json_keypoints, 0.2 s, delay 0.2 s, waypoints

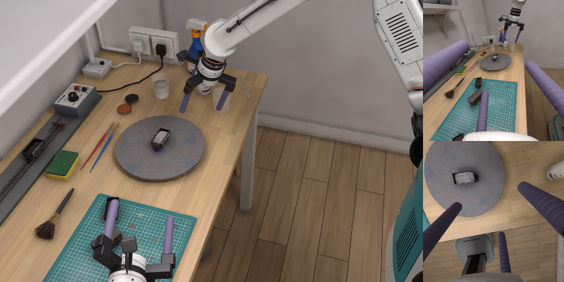R 681 -386 967, 32 -8 -94, 54 -80 25, 116. L 636 116 1045, 30 -95 -7, -95 -31 7, 116. Camera 325 555 1767, 23 -68 -69, -95 -30 -2
{"right": {"points": [642.7, -376.3, 1080.2, 644.5, -331.5, 949.9, 718.5, -439.9, 984.2]}, "left": {"points": [599.8, 230.0, 1053.1, 571.3, 95.1, 1049.3, 700.4, 136.6, 1040.0]}}

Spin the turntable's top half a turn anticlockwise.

{"done": true}
